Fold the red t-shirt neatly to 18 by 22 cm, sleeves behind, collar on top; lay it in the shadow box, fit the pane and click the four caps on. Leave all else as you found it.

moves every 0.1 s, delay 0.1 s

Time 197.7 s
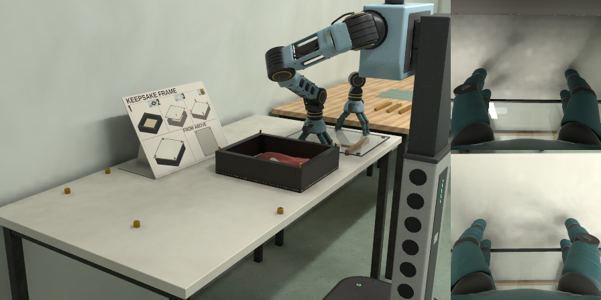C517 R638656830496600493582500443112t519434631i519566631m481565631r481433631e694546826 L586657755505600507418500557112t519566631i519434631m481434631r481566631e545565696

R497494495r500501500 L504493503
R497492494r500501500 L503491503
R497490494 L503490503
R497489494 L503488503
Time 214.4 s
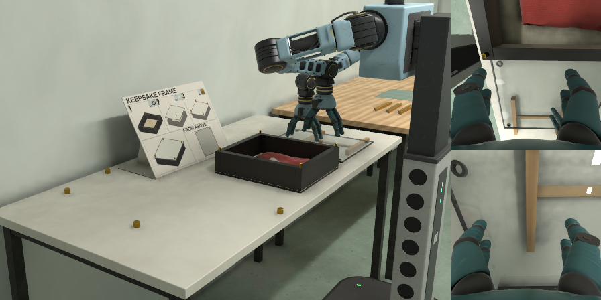C517 R580652795500600500582500443112t518434631i519566631m481566631r481433631e644566821 L592630736501600501417500556112t519566631i519434631m481434632r481566631e539558687

R485500500r500501500 L537510529503500505500
R486500500t501500500r500501500 L537512528504500506500
R486500500i500501500 L537513528505500506500m500500499
R486500500 L537514528505500506500
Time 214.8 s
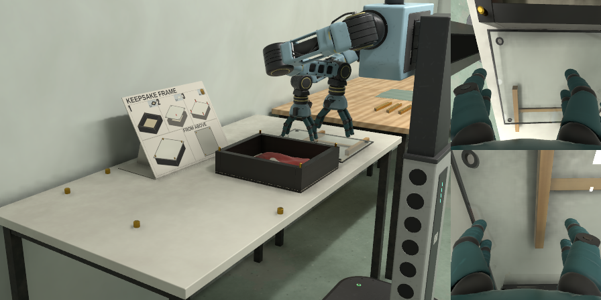C517 R575652796500600500582500443112t518434631i519565631m481566631r481434631e641566819 L603633746495600503417494556112t519566631i519434631m481434632r481566631e548563701

R486500500m500499500 L537514528505500506500
R486500500 L536516528505500506500
R485500500 L530522525504500505500
R486500500 L524526522
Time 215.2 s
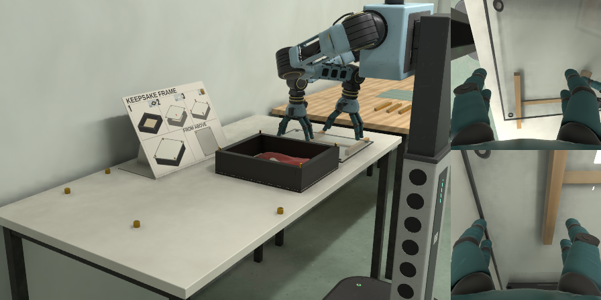C517 R571652796500600500582500443112t519434631i519567631m481566631r481434631e637567817 L615638755488599507418486556112t519566631i519434631m481434631r481566631e560567712

R490500500 L515522514502501502500
Ri500499500 L507513507
hold
hold
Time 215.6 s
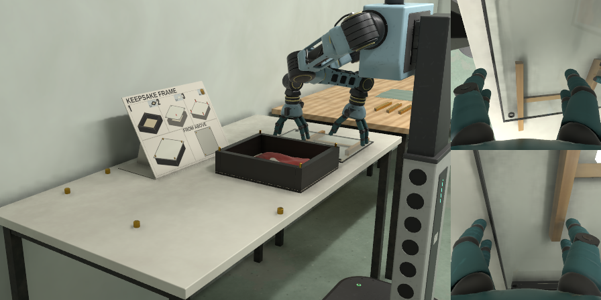C517 R568652796500600500582499443112t519434631i519567631m481566631r481434631e635567816 L619644760486599509419484556112t519566631i519434631m481434631r481566631e565570715

hold
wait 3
R499500498
hold
hold
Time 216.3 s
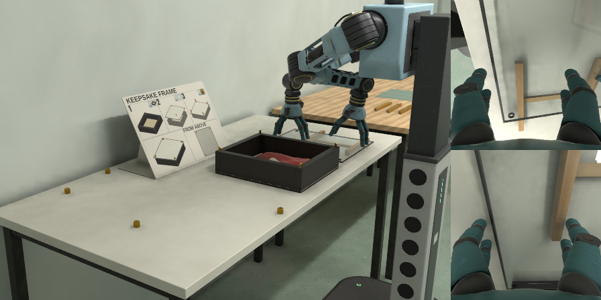C517 R568652796500600500582500443112t519434631i519566631m481566631r481434631e635567816 L619644761486599509419483556112t519566631i519434631m481434631r481566631e566570715

hold
hold
R500501499499500499500i500499501 L500505499
R500501499498500498500 L500510499
R500502499498500497500 L500514499
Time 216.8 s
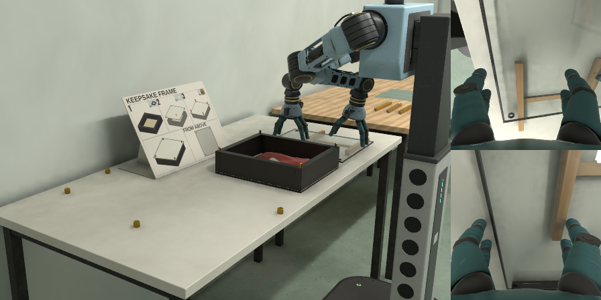C517 R568652796501600500582499443112t519434631i519567631m481566631r481434631e635567816 L619645761486599509419483556112t519566631i519434631m481434631r481566631e566570715

R500502499498500496500 L500515498
R500502499498500496500 L500515499
R500503498497500496500 L500515499
R500503499497500497500 L501512499
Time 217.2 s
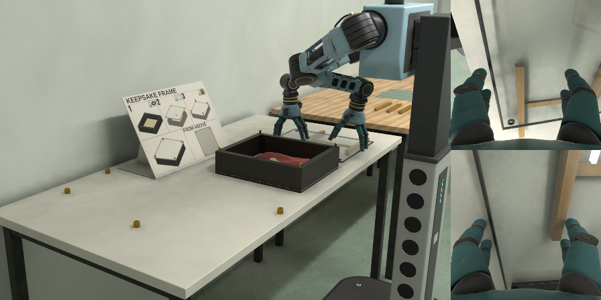C517 R567653796505600497582494443112t519434631i519566631m481566631r481434631e633567814 L619649760486599509419483556112t519566631i519434631m481434631r481566631e567572715

R500502499498500497500 L501509499
R500502499498500497500
R500502499498500496500 L500504499
R500503499498500496500 L500504499
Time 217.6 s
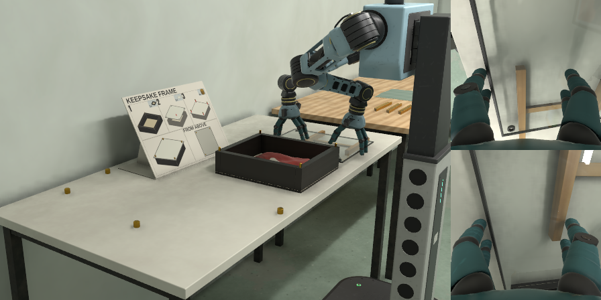C517 R567653796509599493582489444112t519434631i519566631m481565631r481434631e631568812 L619653761486599509419483556112t519566631i519434631m481434631r481566631e568573714

R500502499498500497500 L500504499
R500502498498500498500i500499500m500500501
Rm500501500
hold
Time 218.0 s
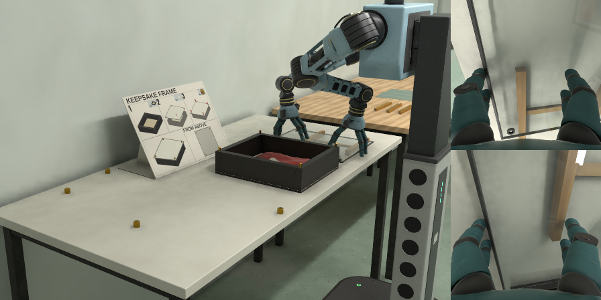C517 R567654796513599491581484444112t519434631i519566631m481566632r481434631e630569811 L619654761486599509419483556112t519566631i519434631m481434631r481566631e568574714

hold
hold
R501499498 L499500499
R503499497 L498500500
R505499496 L496500501
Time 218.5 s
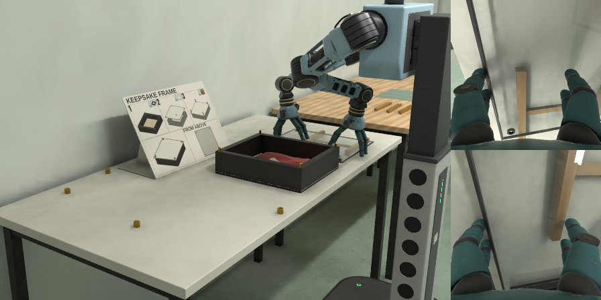C517 R568654796513599490581484444112t519434631i519566631m481566631r481434631e630569811 L619654761486599509419483556112t519566631i519434631m481434631r481566631e568574714

R506500496 L495500502
R506500495 L494500503
R506500495 L494500503
Ri500501500r500503501 Li500504501m500503502
